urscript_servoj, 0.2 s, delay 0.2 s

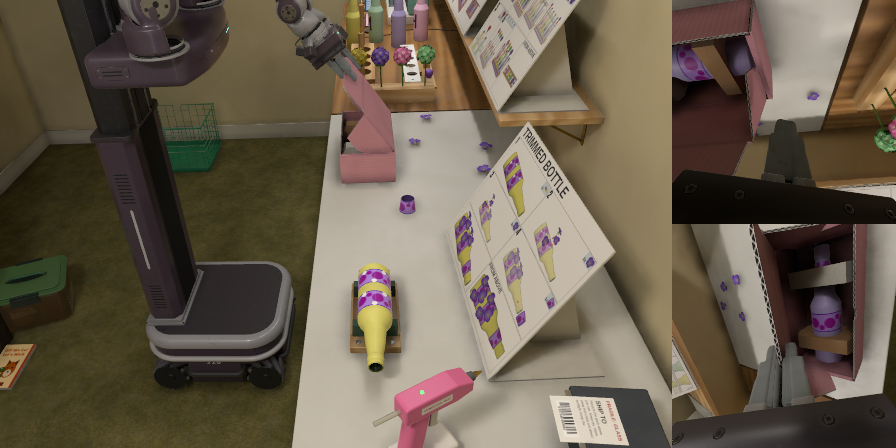R joints -34 44 7 121 40 -30 -99, 466 -2 235, 59 1 -81, -80 -2 -59, 6. L joints -5 9 72 87 6 -27 -18, 472 161 201, 62 -1 -79, 23 96 17, 0. Torso joints 827. Base. Camera 529 -1417 777, -7 82 -57, 100 5 -5
servoj([-0.5891, 0.7687, 0.1193, 2.1093, 0.6937, -0.5187, -1.7253]) # right
rq_move(238) # right
servoj([-0.0920, 0.1628, 1.2645, 1.5195, 0.0969, -0.4725, -0.3060]) # left
rq_move(255) # left
set_torso([0.827])
set_base([0.000, 0.000, 0.0000])

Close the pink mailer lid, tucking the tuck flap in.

servoj([-0.5917, 0.7896, 0.0836, 2.1283, 0.6983, -0.5207, -1.7316]) # right
rq_move(255) # right
servoj([-0.0910, 0.2648, 1.1100, 1.2292, 0.1609, 0.1170, -0.7650]) # left
set_base([0.000, 0.000, 0.0001])
